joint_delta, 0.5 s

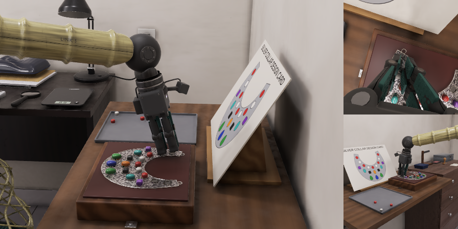R joints 122 43 54 89 -74 -66 28, 882 -294 920, 25 4 -97, 17 -99 0, 13. Torso joints 484. Base. Camera 1123 -1292 1380, -21 91 -35, 97 23 1

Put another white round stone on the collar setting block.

R500501500501499501501515
